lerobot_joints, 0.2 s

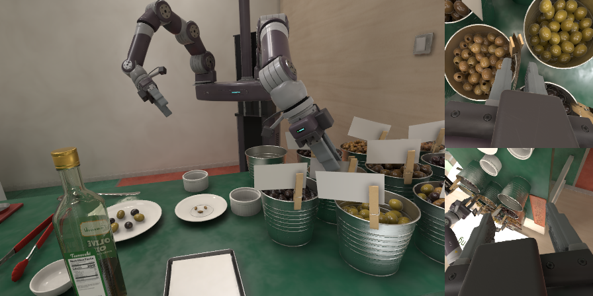R joints 3 32 22 96 62 56 -14, 456 -45 271, -3 73 -68, -61 -55 -57, 72. L joints 28 73 6 45 142 -58 -94, 511 566 173, -19 49 -85, 98 11 -16, 22. Torso joints 769. Camera 1052 690 376, -75 -60 -29, -61 79 -7
{"right_j1.pos": 3.0, "right_j2.pos": 32.4, "right_j3.pos": 21.7, "right_j4.pos": 95.8, "right_j5.pos": 61.5, "right_j6.pos": 56.1, "right_j7.pos": -14.3, "right_grip.pos": 77, "left_j1.pos": 28.5, "left_j2.pos": 72.7, "left_j3.pos": 5.9, "left_j4.pos": 45.0, "left_j5.pos": 142.2, "left_j6.pos": -58.0, "left_j7.pos": -93.7, "left_grip.pos": 23, "t1.pos": 768.7}

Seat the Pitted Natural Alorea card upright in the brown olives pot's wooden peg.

{"right_j1.pos": 3.0, "right_j2.pos": 32.4, "right_j3.pos": 21.7, "right_j4.pos": 95.8, "right_j5.pos": 61.5, "right_j6.pos": 56.1, "right_j7.pos": -14.2, "right_grip.pos": 77, "left_j1.pos": 28.6, "left_j2.pos": 72.9, "left_j3.pos": 5.8, "left_j4.pos": 44.9, "left_j5.pos": 142.3, "left_j6.pos": -58.0, "left_j7.pos": -93.8, "left_grip.pos": 23, "t1.pos": 768.6}
